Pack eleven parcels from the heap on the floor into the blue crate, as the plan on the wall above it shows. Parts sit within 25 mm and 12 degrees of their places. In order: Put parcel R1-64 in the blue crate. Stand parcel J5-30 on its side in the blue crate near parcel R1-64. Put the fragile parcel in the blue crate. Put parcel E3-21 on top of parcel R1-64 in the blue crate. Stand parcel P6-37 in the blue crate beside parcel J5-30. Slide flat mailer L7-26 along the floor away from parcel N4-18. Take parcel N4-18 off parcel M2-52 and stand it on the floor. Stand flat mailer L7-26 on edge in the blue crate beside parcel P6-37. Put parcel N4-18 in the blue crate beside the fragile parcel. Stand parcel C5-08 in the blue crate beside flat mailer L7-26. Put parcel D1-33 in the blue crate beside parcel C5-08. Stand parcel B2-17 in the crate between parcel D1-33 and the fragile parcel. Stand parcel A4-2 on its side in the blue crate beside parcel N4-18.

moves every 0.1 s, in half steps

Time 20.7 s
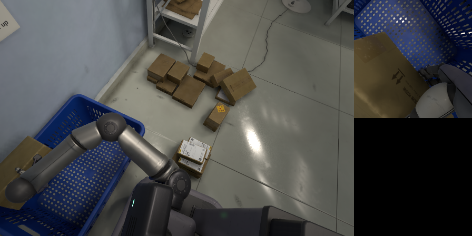C563 R383691279423547542542588480081t513485601i517594601m503593604r489593601e463637306

R505534497
R509566496503498503500
R513594495r501489503
R515612494501496506500
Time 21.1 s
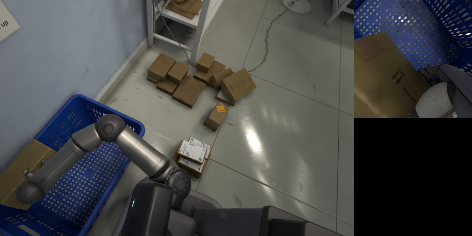C563 R384702278422546542542589481081t513485601i518594601m504593604r490593601e462640307

R516624492501496506500
R516626492501496506500
R518628491501496506500e474564496
R516622492504496507500
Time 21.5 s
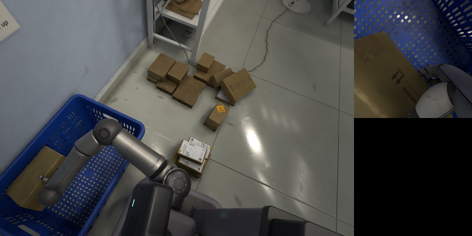C563 R387724277420544541541590482081t513485601i518594601m504593604r490593601e458648307

R515614494505496511500
R513604495508498516500
R511596495510498522500
R509592496513498526500
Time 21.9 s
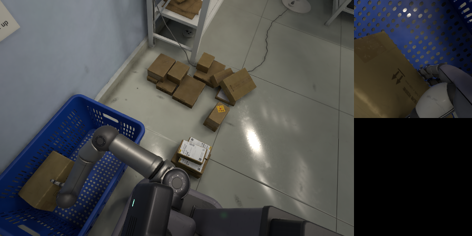C563 R389741276417536542534593486081t513485601i518594601m504593604r490593601e454658305

R507588496513498528500
R507580496513500526500m500485502r501488503
R505566497510500522500
R503552497508500516500
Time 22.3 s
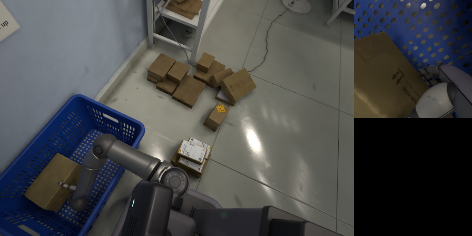C563 R389754276413523543522597492081t513485601i518594601m504593604r490593601e452669301

R503540497505500513500
R502528500504500509500
R502514500
hold
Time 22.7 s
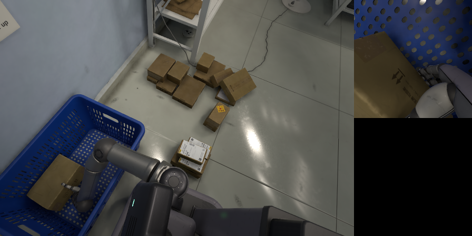C563 R390759276412519544518598493081t513485601i518594601m504593604r490593601e451675299

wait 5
R500494500
hold
hold
R498496500502500500500t498510502i500489503m500492501r500494502
Rt501500500i500500501m500500501r500500501
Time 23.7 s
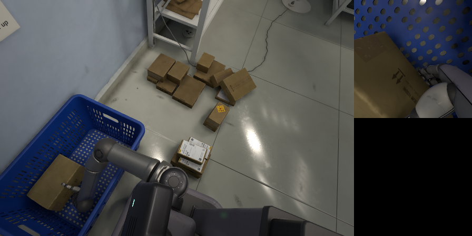C563 R390759276412520544519598493081t514485601i518595601m503593604r489594601e451675299

R500496498500500498500t500498499i500501499m500501499r500501499
R500498500t499496498i500501499m500502499r500502498
Rt498496497i500501498m500503497r500503498
R500498500500500498500t500494496i500507495m500509493r500507495
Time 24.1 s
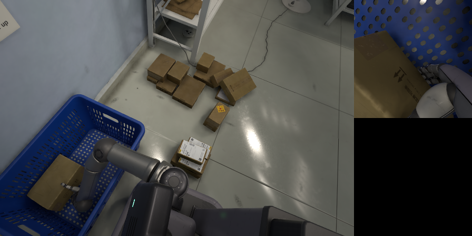C563 R390759276412520544519598493081t513481599i518599598m503598602r489598598e451675299

Rt499491494i500511491m500512489r500512491
R501498498499500496500t498493495i500511491m500511490r501511491
R501498498497498495500t499496496i500508492m500507492r501506493
R501498498496498491500r501503496
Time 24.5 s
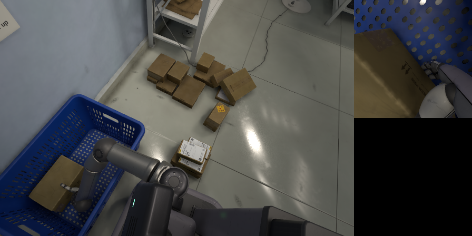C563 R389759276413522543521597492081t512473593i518610589m503610591r490610588e451674299

R501498498493500489500i500503497m500501498r500501498
R501498498493500489500i500502499m500500501r500499500
R501498498493500489500i500501500m500498502r499497503
R500498498495500487500m500497503r499498503
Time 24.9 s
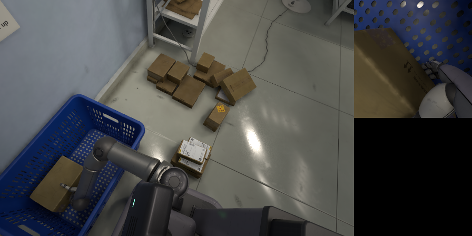C563 R390759275414529542527596489081t512473592i518611589m503610591r490610588e451673300

R498498499495500487500i499500501m500497503r499498503
R500496498495500489500m500496503r500497503
R505494497494500491500r500496503
R513490495496500493500i500499501m500495502r500496503
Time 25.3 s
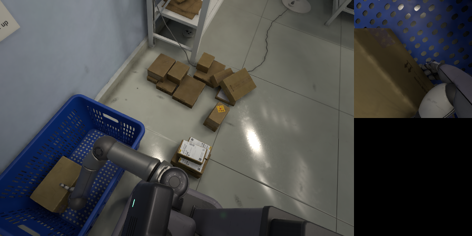C563 R390760275416536541533593486081t513473592i517611589m503609593r489608591e451672300

R517484494i500496503m500495502
R517478494i501495503m500496502r500497502
R506476499i500496503m500499501r500500499
R490476502m500501500r500501499
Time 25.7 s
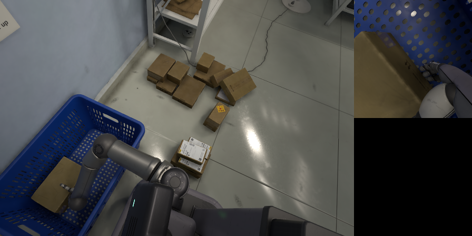C563 R392756274417537541534593486081t513473592i518606593m503605595r489605592e452670302

R478482510m500502500
R470488514
R467492515
R465492517
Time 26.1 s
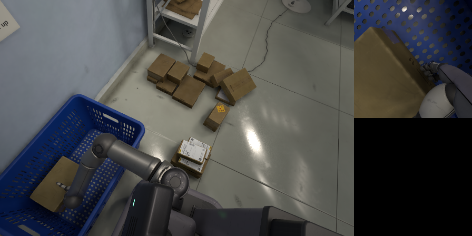C563 R388755276417538541535593486081t513473592i517607592m503609593r489606591e452668301

R472494513m500497501
R487494505i501498501
R507484494m500496501
R523468486i500497502m499496502
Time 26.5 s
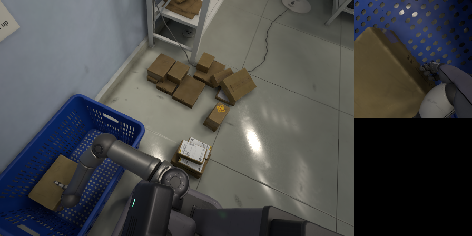C563 R386753277417538541535593486081t513473592i518606593m504607594r490607591e452668301

R531454484m499496501
R530438486i499500500m500500501
R520412491m500501499
R515386494i500501499
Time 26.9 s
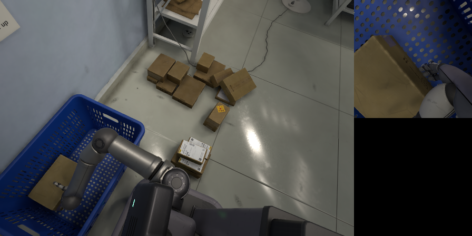C563 R391742275417537541534593486081t513473592i517605593m503606594r490607591e453661304

R510368499502496500500m500501500
R506364509504492501500
R499382529513482501500
R490410552521472503500
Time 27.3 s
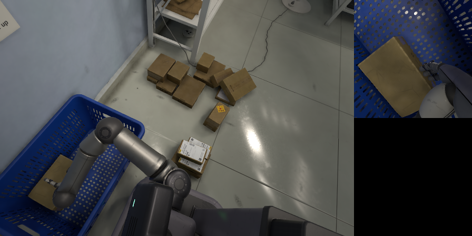C563 R391722277414535537535593492081t513473592i518606593m503607595r490607591e459648308

R484440568529464501500
R480460575533460502500
R480472577533460502500
R480478577533460502500
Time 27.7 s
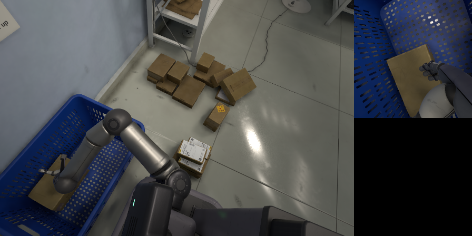C563 R388715289407529523533593516081t513473592i518606593m503607595r490607591e466642313

R482482577535462499500
R484482576535462499500
R486482576537462499500
R488482575537464499500
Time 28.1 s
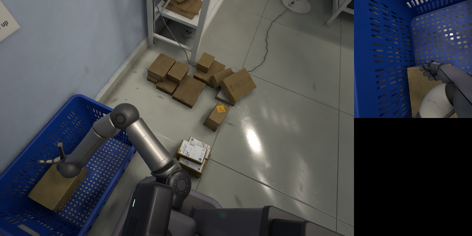C563 R385712301404527507527587540081t513473592i518606593m503607595r490607591e472640318

R490482573537464499500
R491482570537464499500
R493480570537464499500
R495480569539464498500
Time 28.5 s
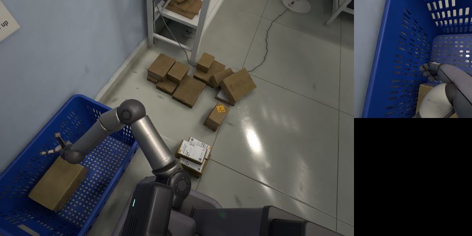C563 R383710312404527493517576562081t513473592i518606593m503607595r490607591e477639321

R497478569539464498500
R498478566539464498500
R498474566539466498500
R500474564538466496500
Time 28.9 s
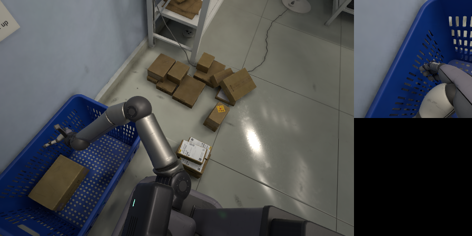C563 R383706322407531480503561579081t513473592i518606593m503607595r490607591e482637323

R504472563538466496500
R505470561540468496500
R507468560540468496500
R507468558540468496500
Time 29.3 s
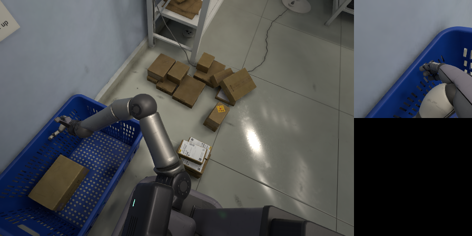C563 R384702332413539471489542590081t513473592i518606593m503607595r490607591e486635324

R510466557540468494500
R509466553538470495500
R509470545534474496500
R509476535526480496500
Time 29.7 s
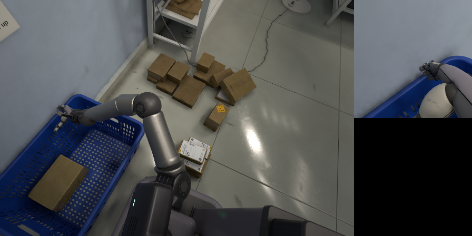C563 R385697341419548466474524594081t513473592i518606593m503607595r490607591e490633325

R505484521516488498500
hold
R501496504
hold
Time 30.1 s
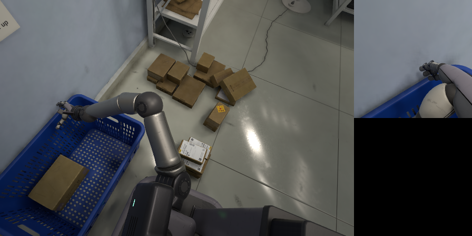C563 R386696343421550465471519594081t513473592i518606593m503607595r490607591e491633325

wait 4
R501498498
hold
hold
hold
B499500500
B494500500
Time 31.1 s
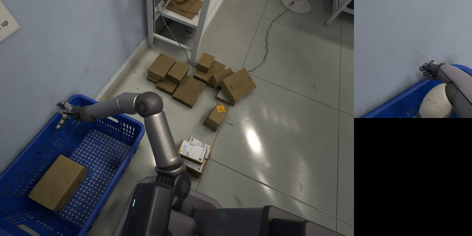C563 R386696342421550465471519594081t513473592i518606593m503607595r490607591e491633325

B485499500
B474499501
B464499501
B455498501
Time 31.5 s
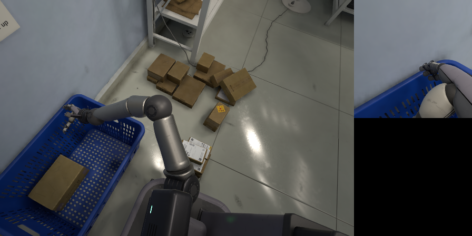C563 R396696339421550465471519594081t513473592i518606593m503607595r490607591e501633321

B448497501
B442497501
B438498501
B435498501
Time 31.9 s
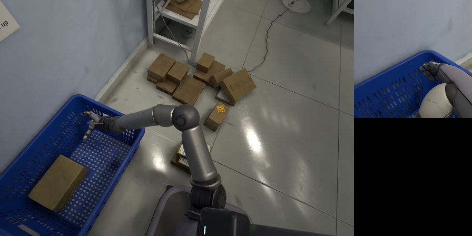C563 R419696330421550465470519594081t513473592i518606593m503607595r490607591e524633313

B434497501
B435497501
B437497501
B442498501
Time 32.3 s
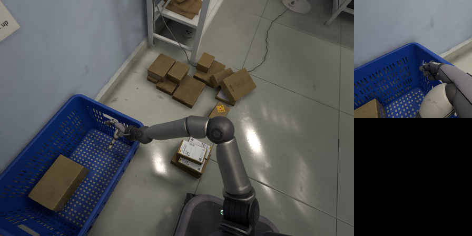C563 R446696320421550464470519593081t513473592i518606593m503607595r490607591e551633303

B448498501
B456498501
B464498501
B474499500
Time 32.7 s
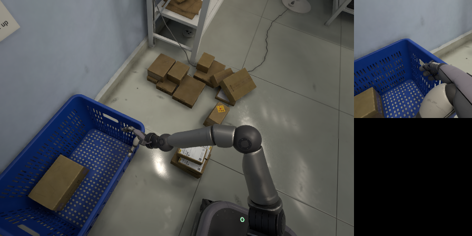C563 R465696313421550464470519593081t513473592i518606593m503607595r490607591e570633297

B484499500
hold
B499496500
B500490500
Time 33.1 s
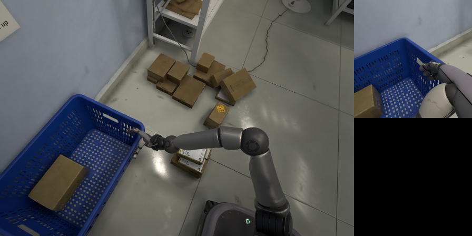C563 R469696312421550464470519593081t513473592i518606593m503607595r490607591e574633296

B498482500
B497474500
B496467499
B496461499
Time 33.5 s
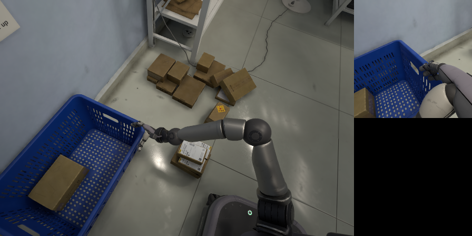C563 R474696322421550464470519593081t513473592i518606593m503607595r490607591e579633305

B496456499
B495451499
B494446499
B494441499
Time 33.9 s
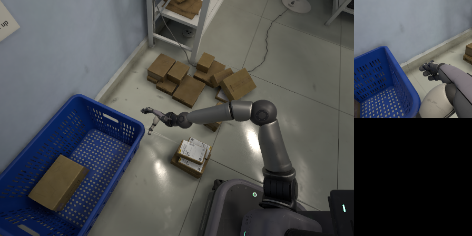C563 R484696341421550464470519593081t513473592i518606593m503607595r490607591e590633324

B494437499
B494434499
B493432499
B493431499
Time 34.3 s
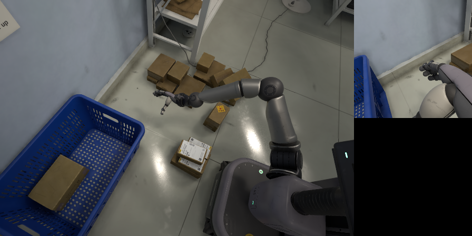C563 R498696368421550465470519594081t513473592i518606593m503607595r490607591e603633350

B493430499
B493430498
B493430498
B493432499
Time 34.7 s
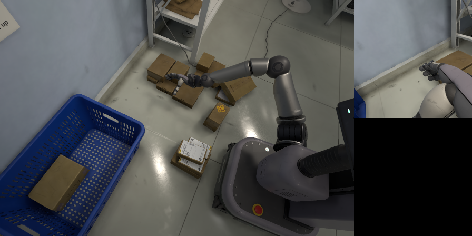C563 R513696396421550465471519594081t513473592i518606593m503607595r490607591e618633378

B494434499
B494437499
B494440499
B494444499
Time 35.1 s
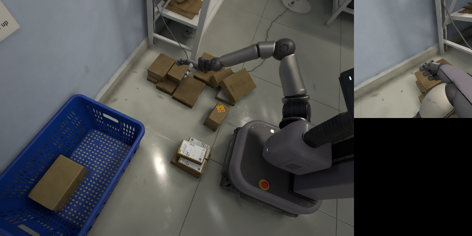C563 R526696421421550465471519594081t513473592i518606593m503607595r490607591e632633403

B495449499
B496455499
B496461499
B497467500
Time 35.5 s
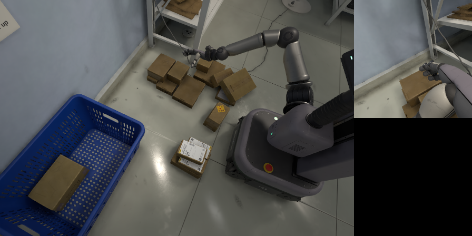C563 R536696440420550466471519594081t513473592i518606593m503607595r490607591e642633422

B497473500
B498480500
B499487499
B500494500
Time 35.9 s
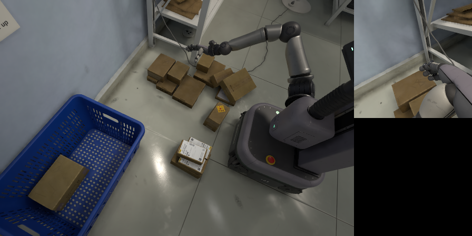C563 R541696448420550466471519594081t513473592i518606593m503607595r490607591e646633430

hold
hold
hold
hold
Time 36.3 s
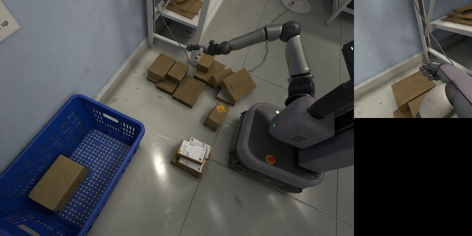C563 R541696449420550466471519594081t513473592i518606593m503607595r490607591e646633430

R508512508505494497500t500503503i500497503m500497502r500497502
R517526518510488491500i500498501m500497501
R529544532517482485500t500500501i500498502m500497502
R535554541522476480500t500502501i500497501m500498501
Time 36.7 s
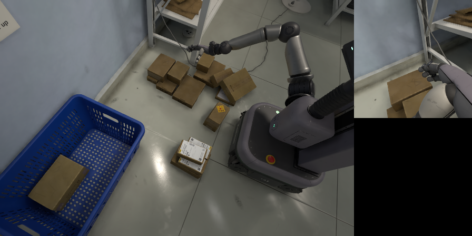C563 R544701452426556463466515593081t513475595i518604595m503604596r490604593e647634432

R541560549527472477500t500511505i500493504m500496502
R544562553529470474500t500501500i500499500m500499500
R549562554529470474500t500506503i500497502m500498501
R551562553529470474500t500495498i500503499m500502500
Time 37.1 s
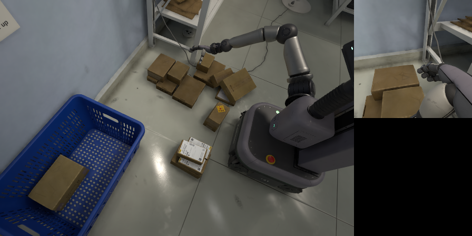C563 R552712460441571462452507588081t513481598i518600597m503601597r490604593e648639434

R553560553529470474500t500496498
R555560552529470474500i500503499
R556556552529470474500
R558556551529470474500
